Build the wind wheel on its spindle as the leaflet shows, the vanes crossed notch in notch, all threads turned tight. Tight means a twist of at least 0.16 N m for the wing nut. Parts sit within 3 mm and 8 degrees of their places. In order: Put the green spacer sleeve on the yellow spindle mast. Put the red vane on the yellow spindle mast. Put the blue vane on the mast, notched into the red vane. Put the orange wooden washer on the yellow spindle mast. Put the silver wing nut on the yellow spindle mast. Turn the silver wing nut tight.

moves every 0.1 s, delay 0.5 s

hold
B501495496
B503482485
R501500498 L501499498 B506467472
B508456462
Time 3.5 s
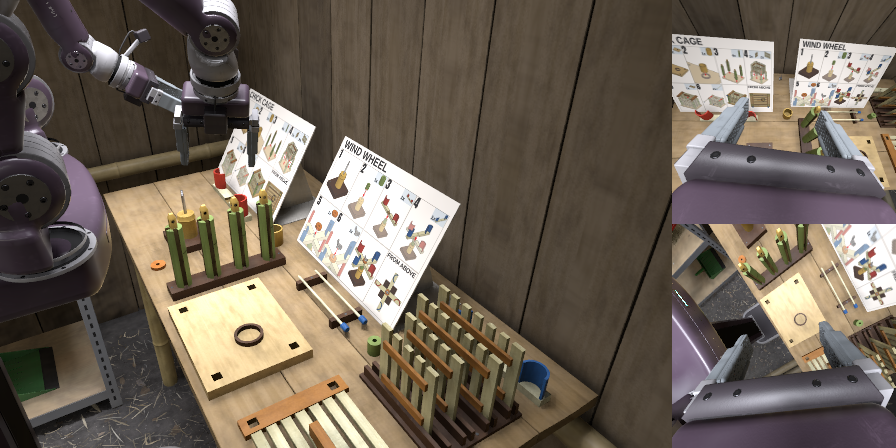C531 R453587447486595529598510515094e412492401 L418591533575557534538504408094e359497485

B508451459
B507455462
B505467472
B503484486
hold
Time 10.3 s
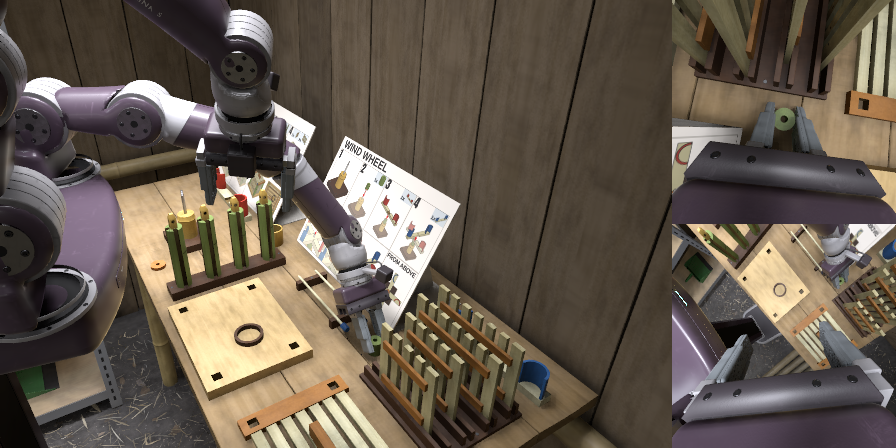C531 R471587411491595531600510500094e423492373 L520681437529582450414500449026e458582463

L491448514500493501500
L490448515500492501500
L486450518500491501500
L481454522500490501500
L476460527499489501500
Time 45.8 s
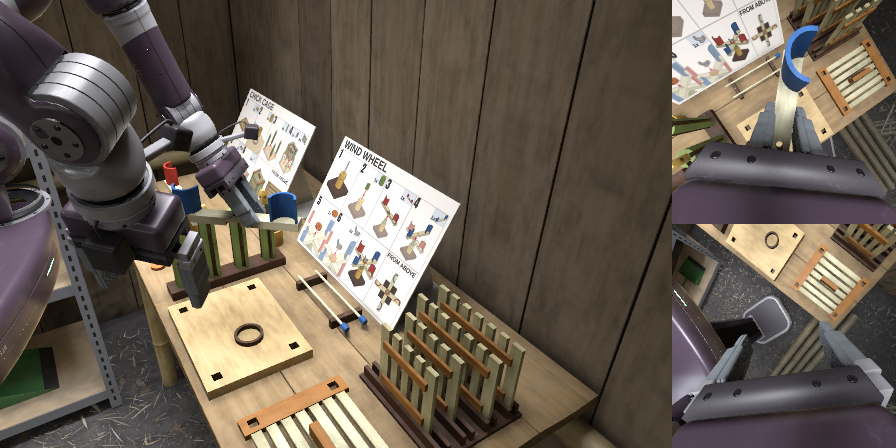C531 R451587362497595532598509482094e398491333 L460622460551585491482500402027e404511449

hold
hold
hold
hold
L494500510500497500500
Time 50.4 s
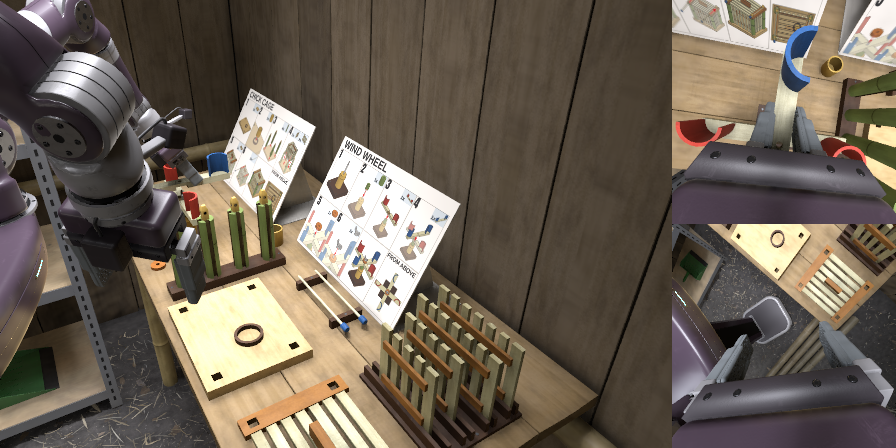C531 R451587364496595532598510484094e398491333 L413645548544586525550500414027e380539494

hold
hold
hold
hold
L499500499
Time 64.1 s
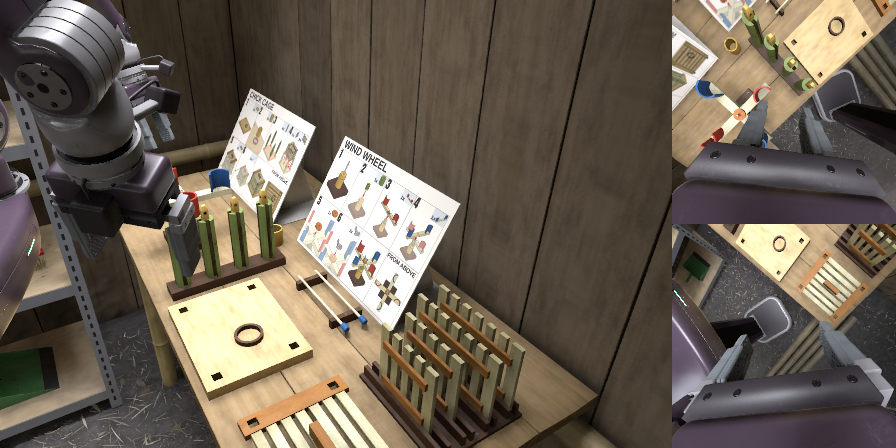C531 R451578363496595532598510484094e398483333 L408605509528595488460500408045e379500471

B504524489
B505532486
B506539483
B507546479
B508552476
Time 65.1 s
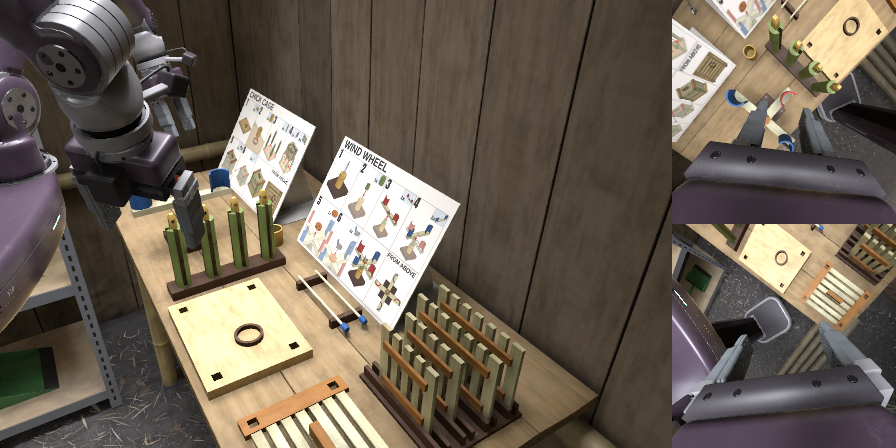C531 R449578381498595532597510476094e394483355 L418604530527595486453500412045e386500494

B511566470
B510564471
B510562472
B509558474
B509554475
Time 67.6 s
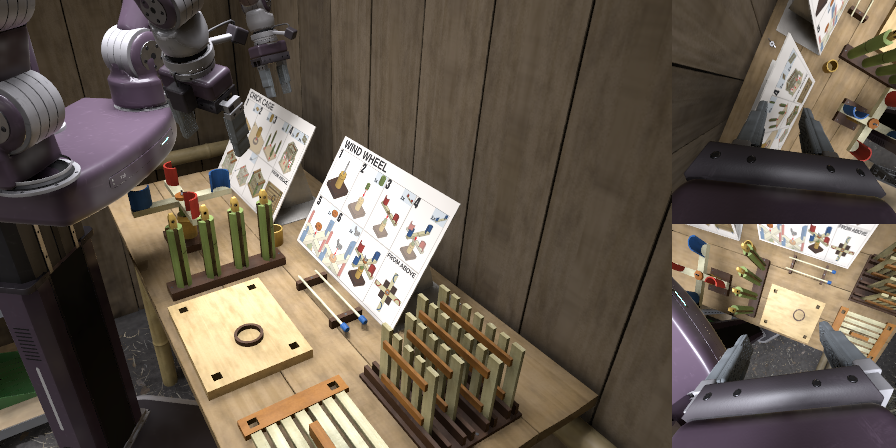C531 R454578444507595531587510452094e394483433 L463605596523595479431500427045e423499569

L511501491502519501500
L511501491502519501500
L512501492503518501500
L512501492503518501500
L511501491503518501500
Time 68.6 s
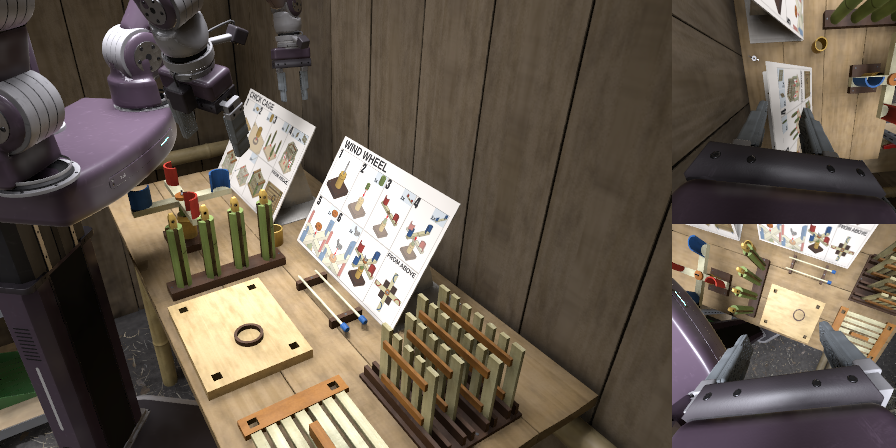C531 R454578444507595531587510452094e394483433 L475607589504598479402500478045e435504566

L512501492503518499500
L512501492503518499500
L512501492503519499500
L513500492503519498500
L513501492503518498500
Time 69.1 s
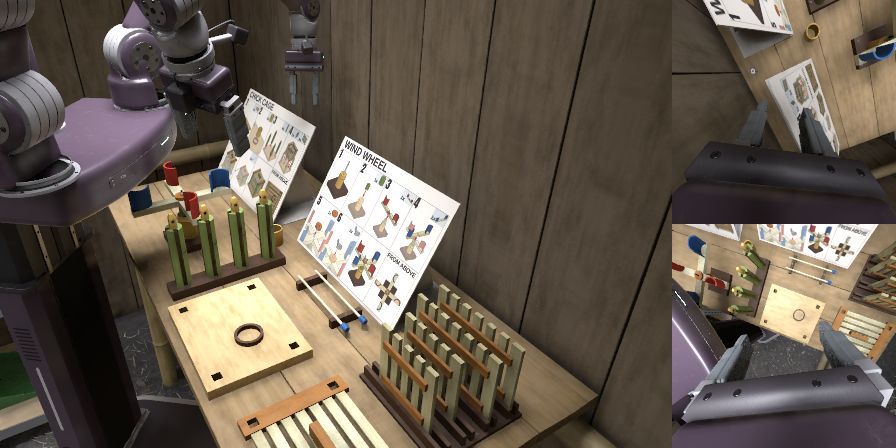C531 R454578444507595531587510452094e394483433 L482608584498599484401500513045e441506563

L512501492503518499500
L513500492502518498500
L513500493502518498500
L513501493502519498500
L513501492502519498500
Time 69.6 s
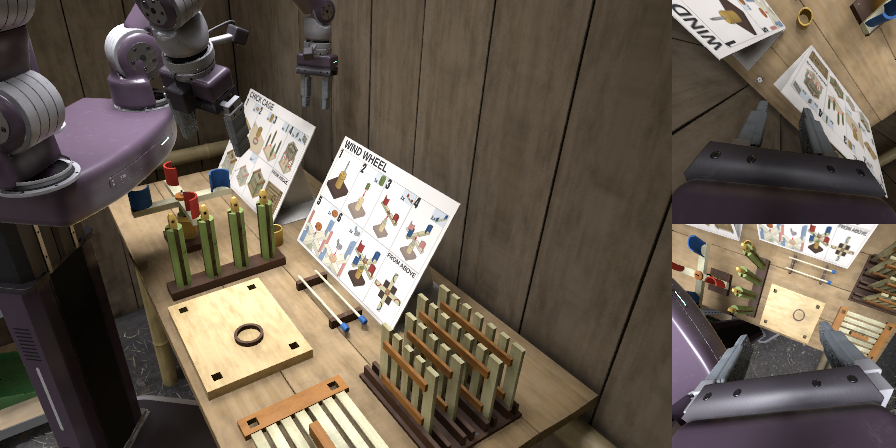C531 R454578444507595531587510452094e394483433 L489609581495599490411500546045e446508559

L513501492502518497500
L513503492502518497500
L512507492502518497500
L512522492501516497500
L510537493501514498500
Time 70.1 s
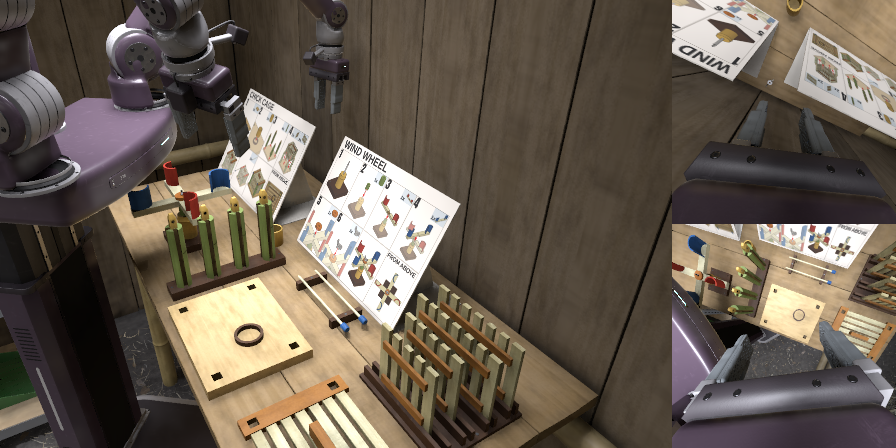C531 R454578444507595531587510452094e394483433 L497610577495600496432500574045e450510555

L506545496501509499500
L501545498
L499535499500501499500
L498523500
L498510500
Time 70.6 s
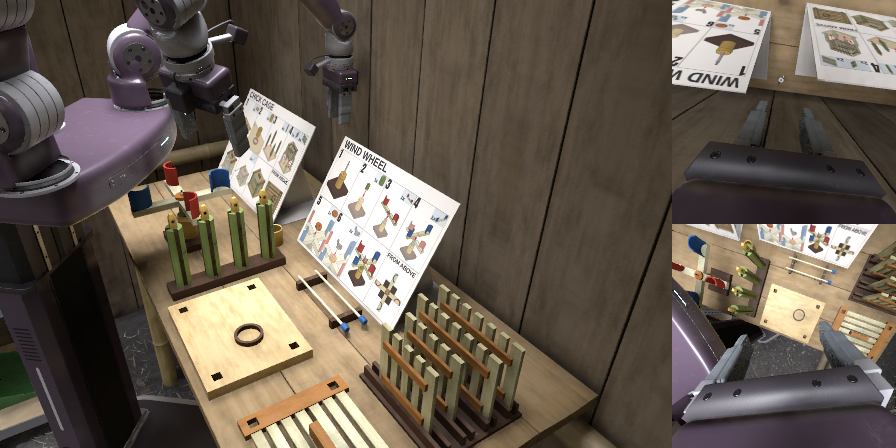C531 R454578444507595531587510452094e394483433 L504619573499600500458500591045e456517553

hold
hold
L499499499
L499501500
L502508503500501499500
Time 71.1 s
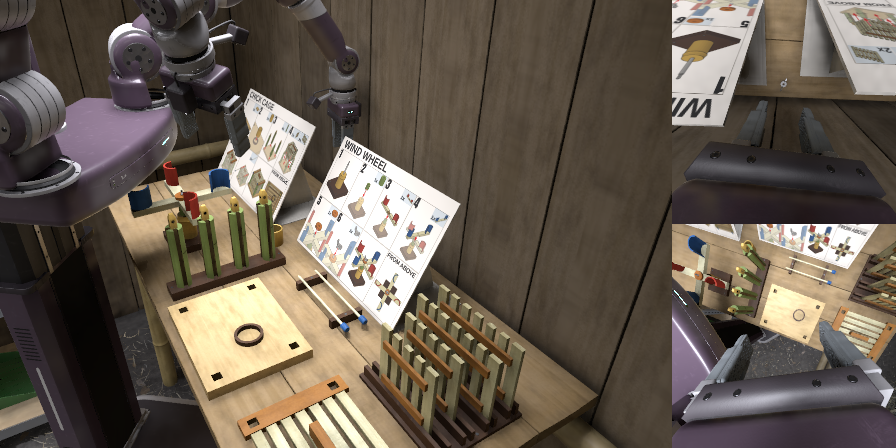C531 R454578444507595531587510452094e394482433 L505636573500600500462500592045e462527555

L504518507500502499500
L504529506
L502538503
L501542501
L500543500
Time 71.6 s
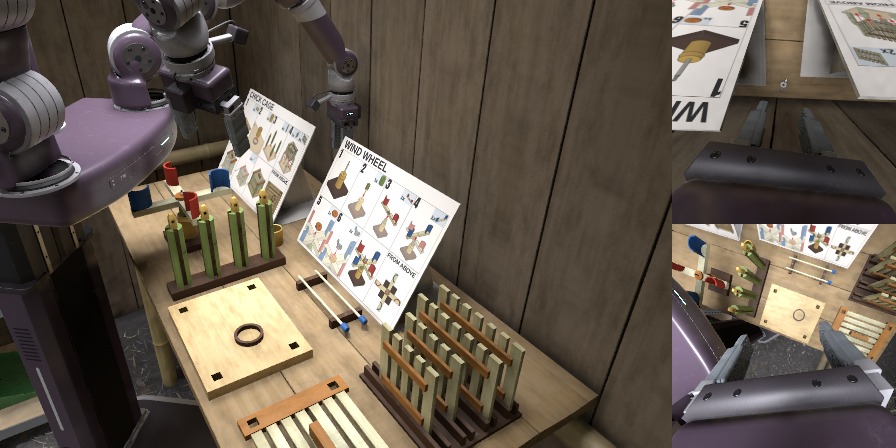C531 R454578444507595531587510452094e394483433 L505637573500600500462500593045e462528556

L500544499
L500543498
L500542498
L500540498
L499534498
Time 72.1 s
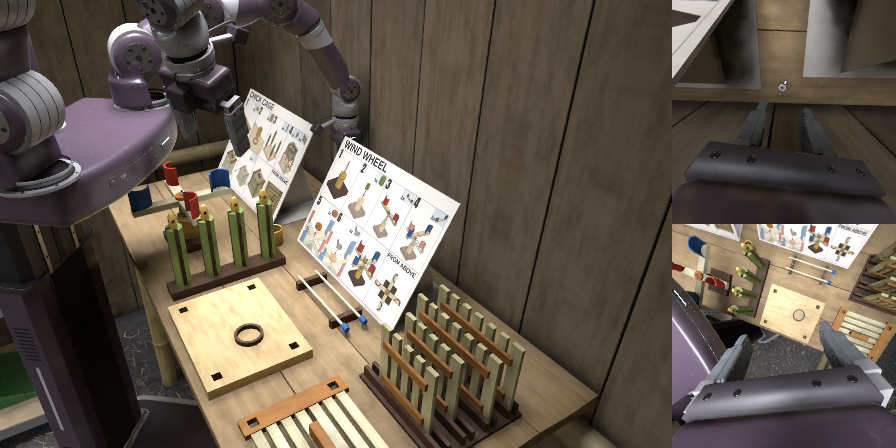C531 R454578444507595531587510452094e394482433 L507658575500600500463500593045e467546559

L499527498
L499517499
L499509500
L500503500
hold
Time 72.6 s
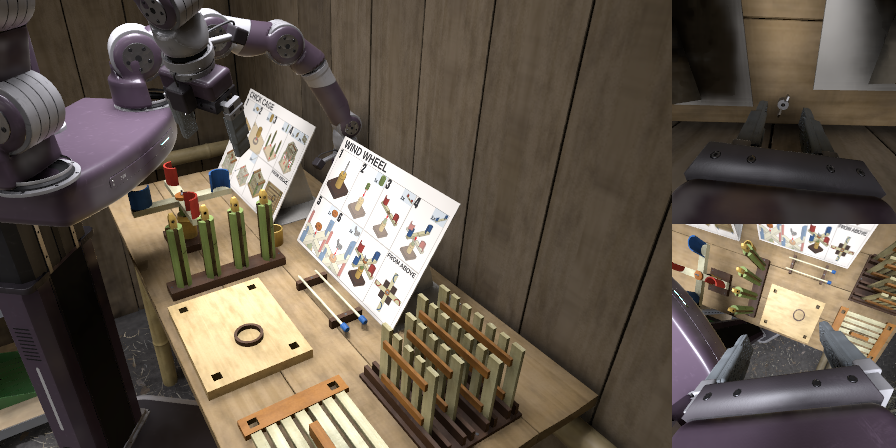C531 R454578444507595531587510452094e394482433 L507680575500600500463500593045e469567559

hold
L499499499
L499499499500500500460
L499499499500500500460
L499498500500500500460
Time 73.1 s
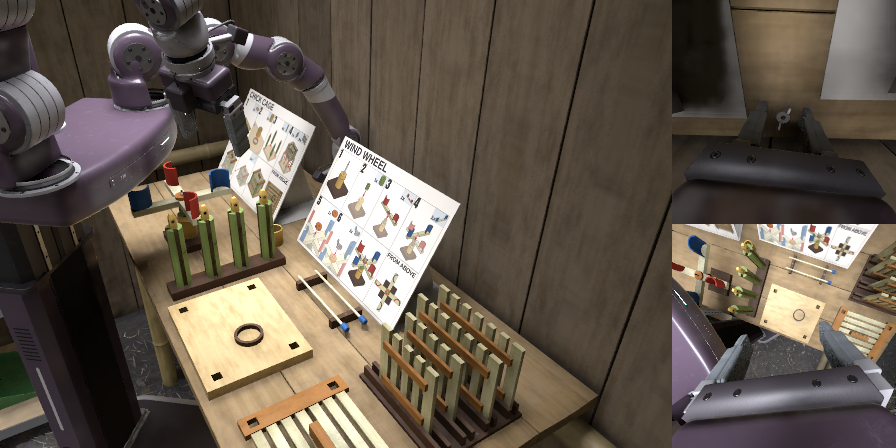C531 R454578444507595531587510452094e394482433 L507685575500600500463500593045e468573559

hold
hold
L499499499500500500462
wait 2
L499497499
L499488499
L499476500
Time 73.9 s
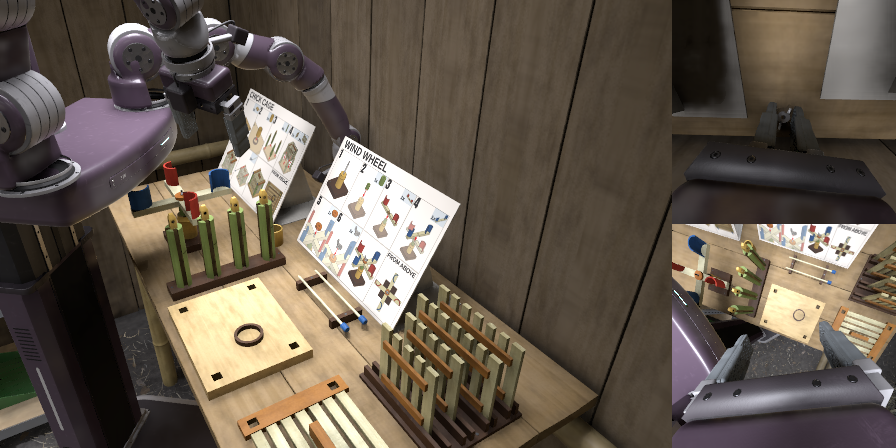C531 R454578444507595531587510452094e394483433 L507685575500600500463500593016e468573559

L499464501
L498457501
L498452501
L497451500
L497450500
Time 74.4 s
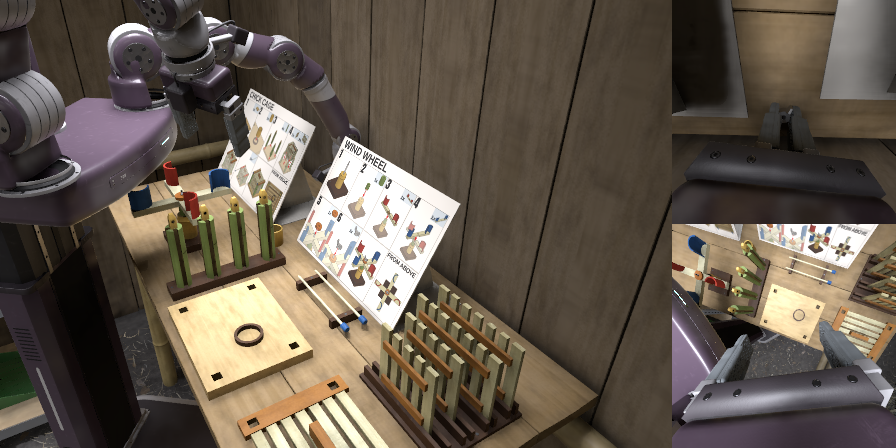C531 R454578444507595531587510452094e394482433 L507682575500600500463500593016e469567559

L497448500
L497447499
L497448498500498501500
L497451497500492501500
L496456495500486501500
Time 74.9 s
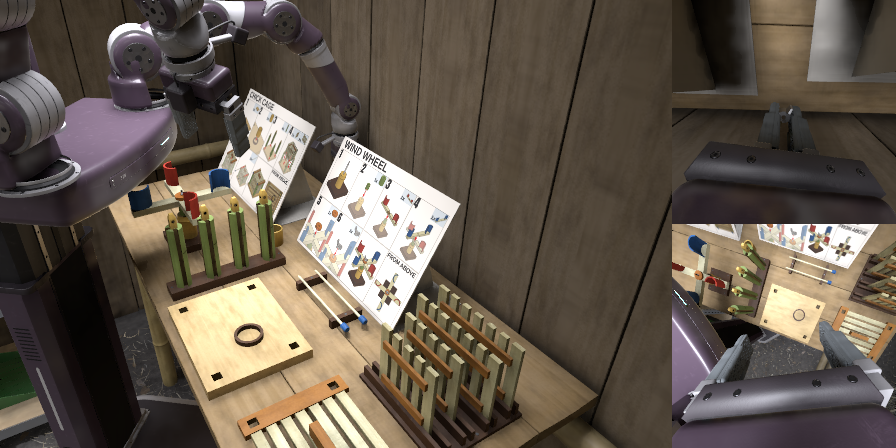C531 R454578444507595531587510452094e394483433 L507659575501600500463500593016e466544559

L496460494500483501500
L496463494500483500500
L496466495500484500500
L496470496499485501500
L497477496499489501500
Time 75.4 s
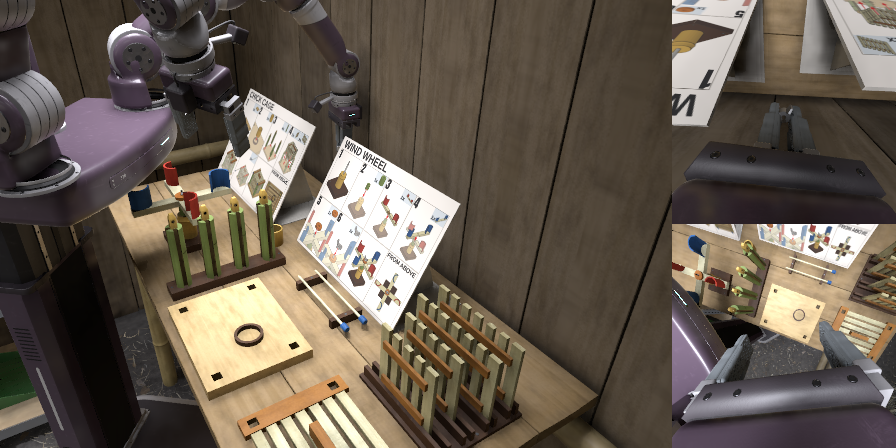C531 R454578444507595531587510452094e394483433 L506633574501600500456500590016e460524555

L498485498500493500500
L498493499500496500500
hold
hold
L499499499
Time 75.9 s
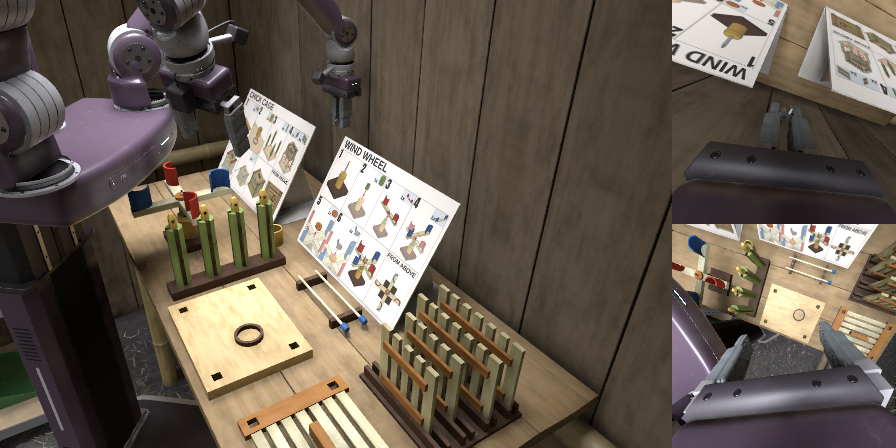C531 R454578444507595531587510452094e394483433 L504615572500600500432500573016e454513552

hold
B496497502
B488490506
B479483511
B471477515
B464470519
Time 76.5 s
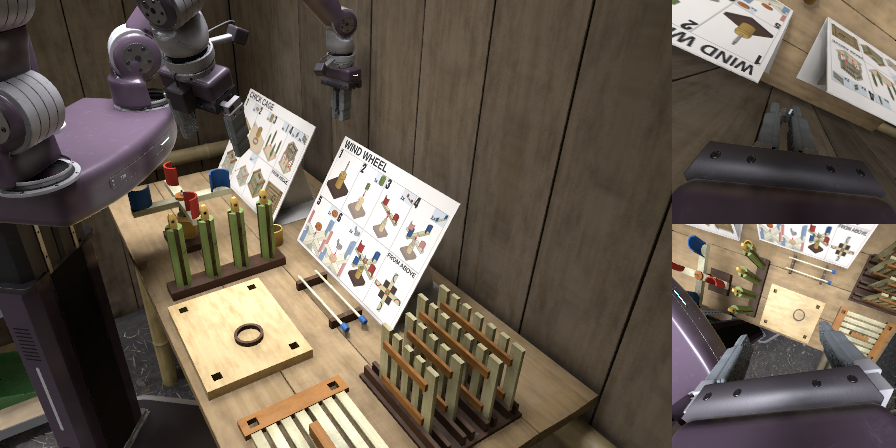C531 R454578444507595531587510452094e394483433 L504613572500600500429500570016e453513552

B458465522
B454461524
B451459526
B449457527
B448457528
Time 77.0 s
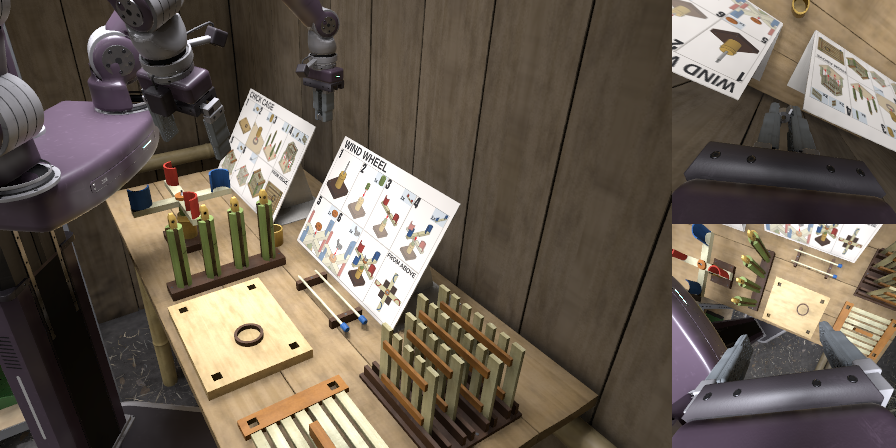C531 R442578440505595531589510456094e382482426 L486613569500600500426500567016e436512547

B449458527
B452460525
B456463523
B462468520
B468474517
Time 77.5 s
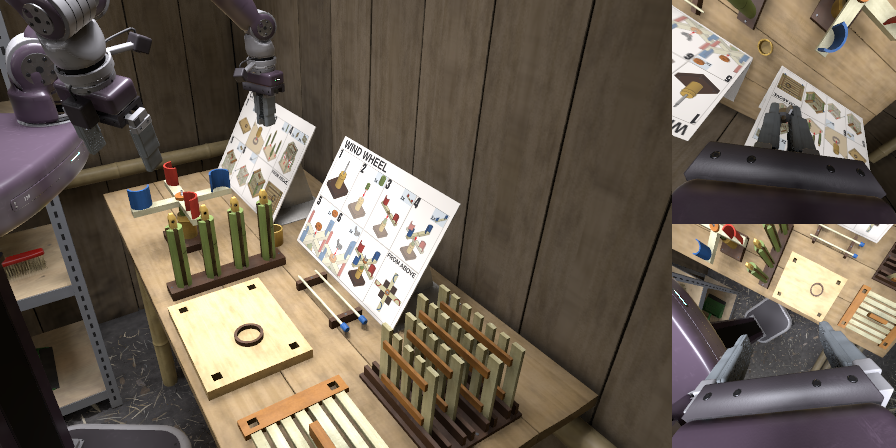C531 R417578427502595532593510464094e360483408 L449613561500600500420500559016e402512534

B475480513
B484487509
B492494504
hold
hold
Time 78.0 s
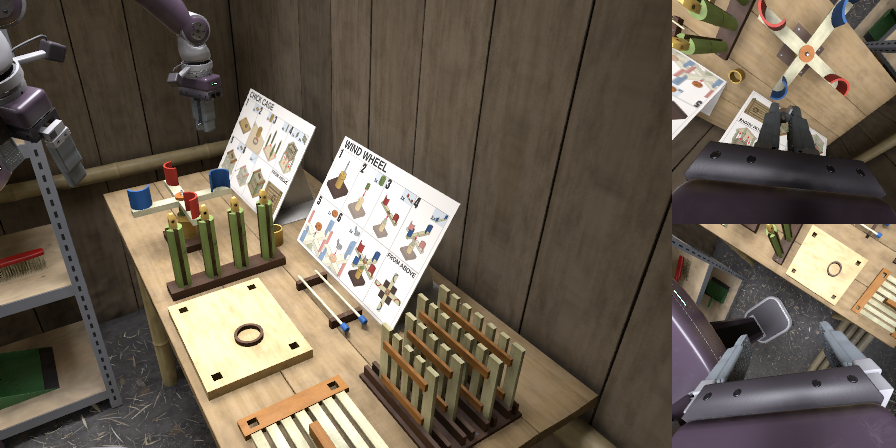C531 R397578415500595532596509472094e341483392 L417612550500600500415500553016e373513520

hold
hold
hold
L497500497500496500500
L497504497500492500500
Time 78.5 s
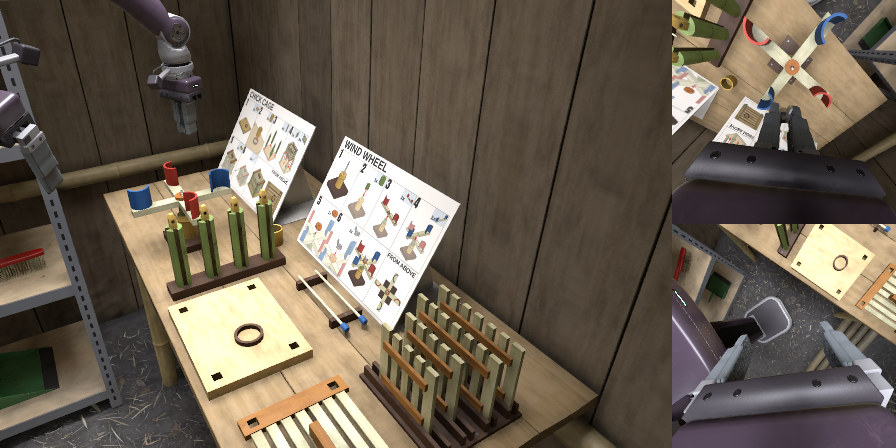C531 R394578413499595532596510474094e338483388 L412613549500600500414500551016e368513518

L497508496500487500500
L496510496500484500500
L494510495500483499500
L493510495501482499500
L494510494501482500500
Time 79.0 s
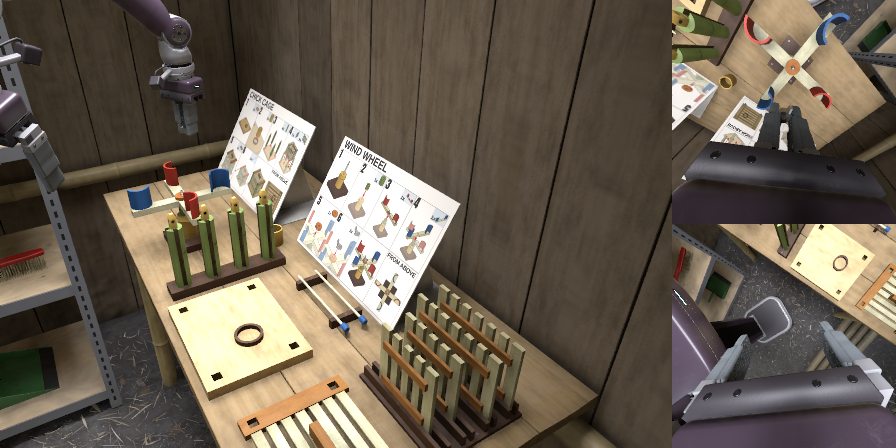C531 R393578413499595532596510474094e338483388 L412614548500600500411500546016e368513518

L494510494500482500500
L495510495500482500500
L495510495500482500500
L494511495500482500500
L494510495500482499500
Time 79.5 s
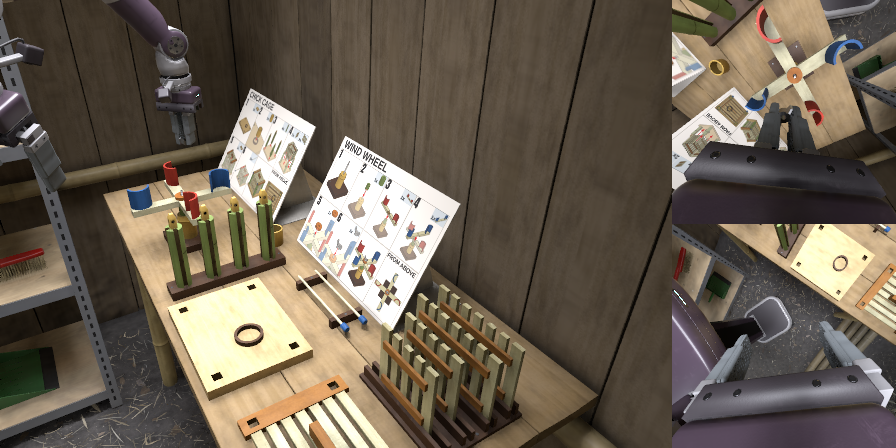C531 R393578413499595532596510474094e338482388 L409620546500600500401500516016e369514518

L494510495501482499500
L494510495501482500500
L494510495500482500500
L495511495500482500500
L495510495500483500500
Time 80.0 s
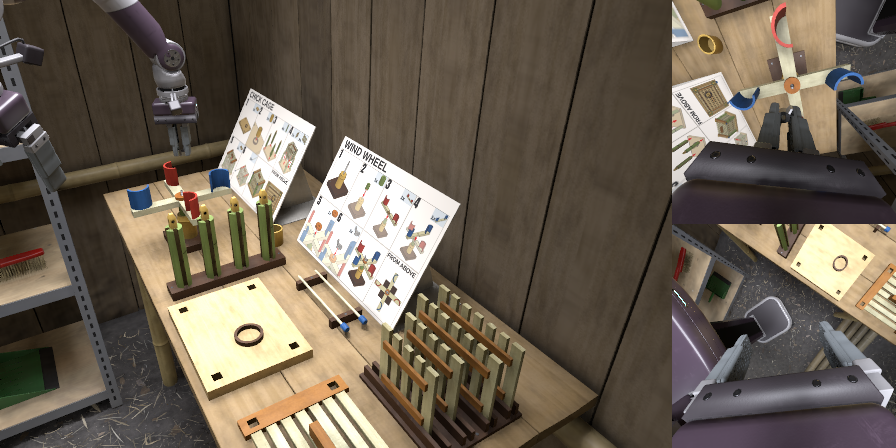C531 R394578413499595532596510474094e338483388 L407626544500600500402500482016e369516518

L495508495500485500500
L496506496500488500500
L497504497501492500500
hold
hold
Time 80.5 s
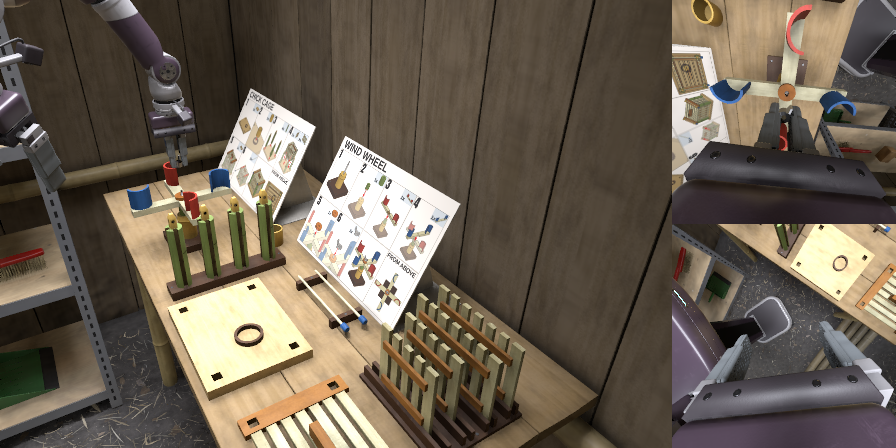C531 R394578413499595532596510474094e338483388 L405633542500600500413500450016e371519519

hold
L500511500
L500522500
L500525500
L500522500500500499500
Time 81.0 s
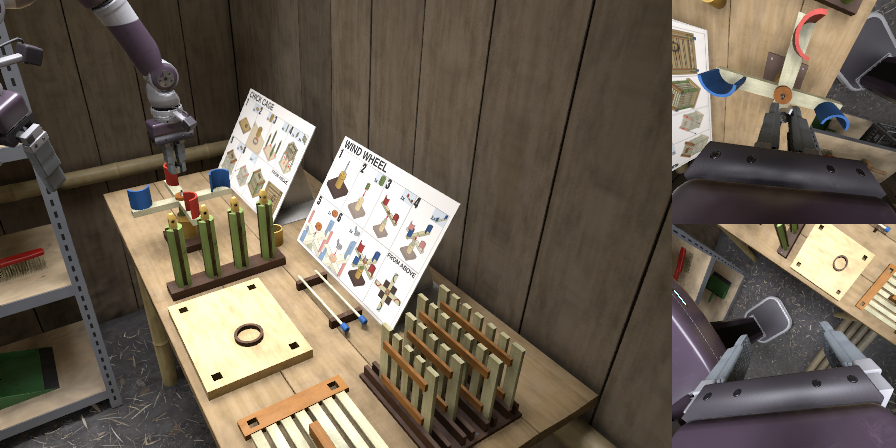C531 R394578413499595532596510474094e338483388 L404635541500600501420501440016e371520519

L499515499
L499508499
L499504499
L499503499
L499502499
hold
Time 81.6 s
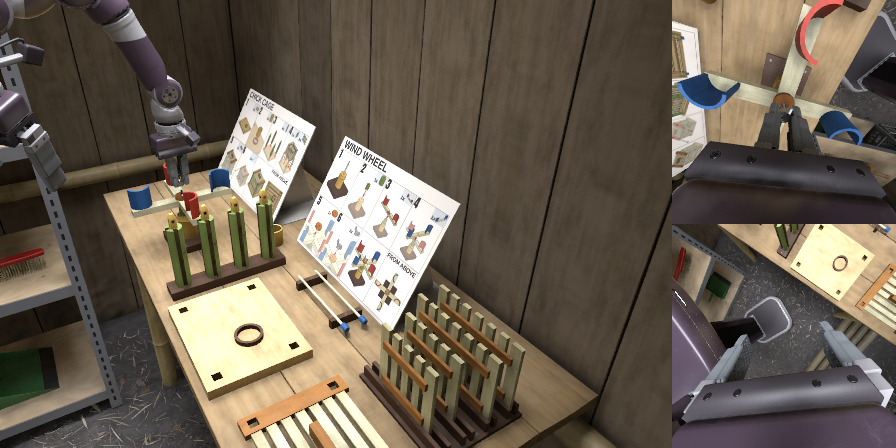C531 R394578413499595532596510474094e338483388 L404646541500600500420500440016e375529522

hold
hold
L499500499
L499501499
L499502499
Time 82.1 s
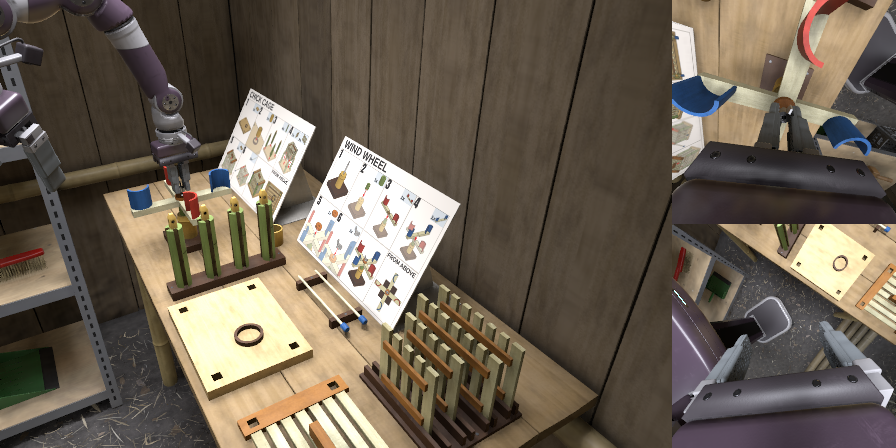C531 R394578413499595532596510474094e338483388 L404648541500600501420501440016e376531522

L499502499500503500500
L499501499500522500500
L498501498500544500500
L498501498500554500500
L498500499499556501500
L498500499499556501500
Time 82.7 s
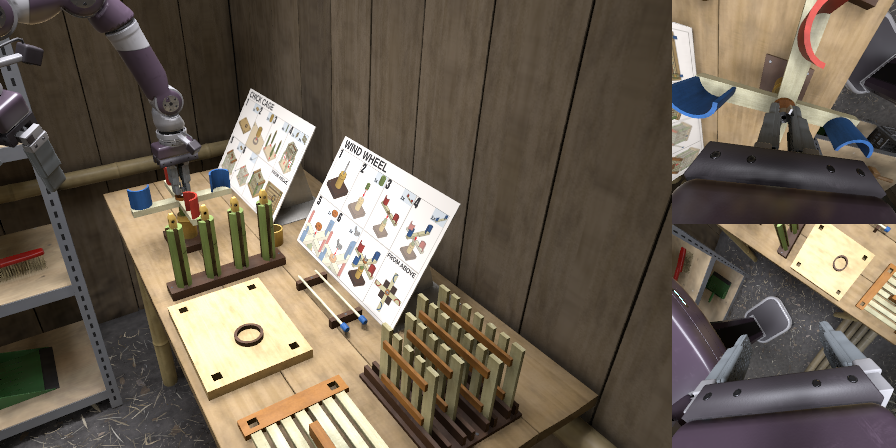C531 R394578413499595532596510474094e338482388 L404649542500600501420501440016e376531522

L498500499500556500500
L498500499500557500500
L499500499500557500500
L499500499500556500500
L499500499500556501500
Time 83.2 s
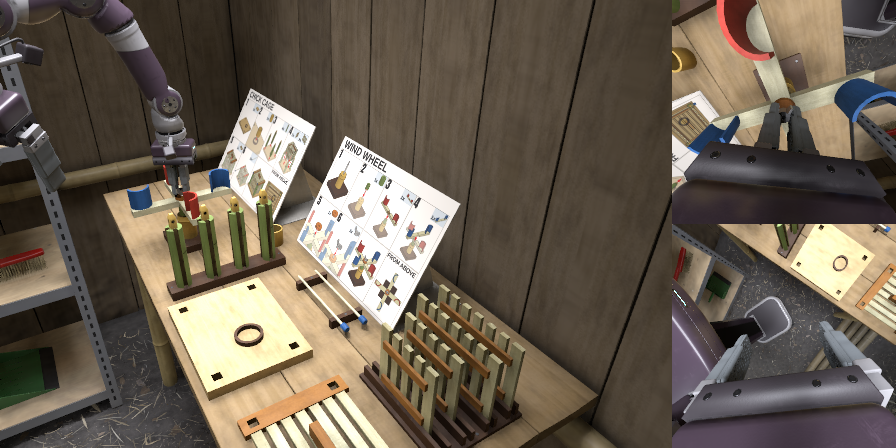C531 R394578413499595532596510474094e338483388 L404650541500600500402500519016e376531522

L499500499500557501500
L499500499500556500500
L499500499500556500500
L500500499500556500500
L500499499500556500500
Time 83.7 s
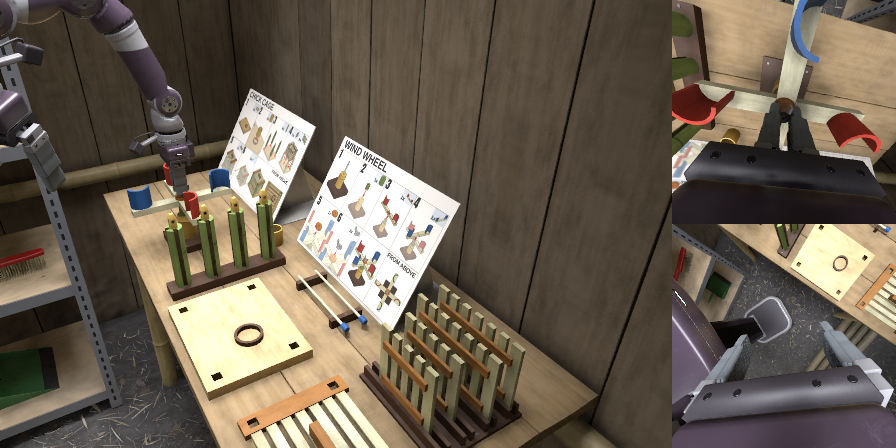C531 R393578413499595532596510474094e338483388 L403650542501600500466500594016e375532522

L500499498500556500500
L500499498500556500500
L500499498500556500500
L500499498500557500500
L500499498500557500500
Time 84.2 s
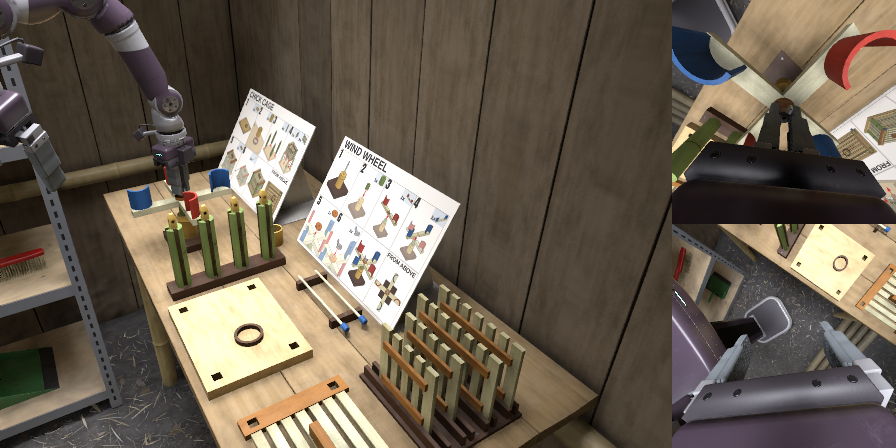C531 R394578413499595532596510474094e338483388 L403650542500600501564500577016e375532522

L499499498500556501500
L499499497500552501500
L499499497499533500500
L499499498499513500500
hold
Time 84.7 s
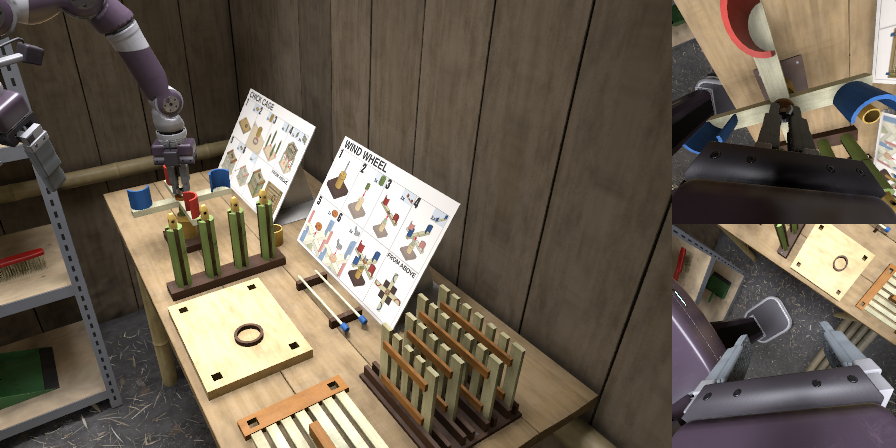C531 R394578413499595532596510474094e338483388 L404650542501600501599500484016e375532522

hold
L499499498500500500531
hold
hold
hold
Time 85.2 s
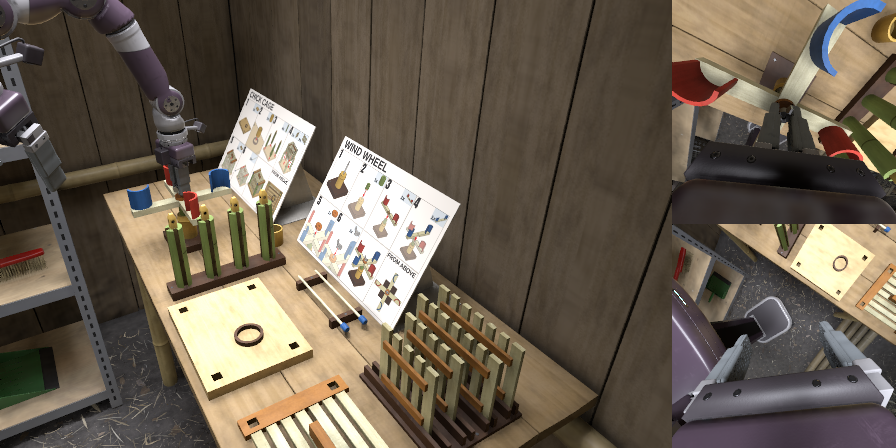C531 R394578413499595532596510474094e338483388 L404650542500600500572500431016e375532522

L499499500500496500500
L499499499500477500500
L499499499500456500500
L499498499500446500500
L499498499501444500500
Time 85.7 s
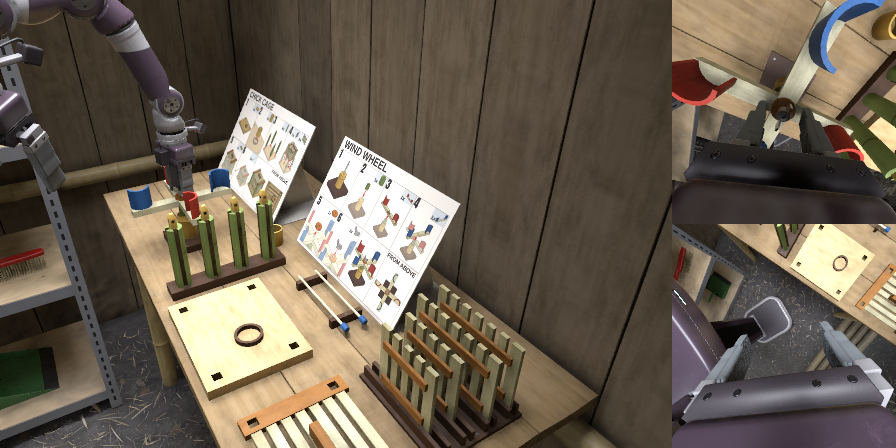C531 R394578413499595532596510474094e338483388 L404650542500600500572500431047e375532522

L499499499501444500500
L499499499500445500500
L499499500500444499500
L499499500500444500500
L499499499500445500500
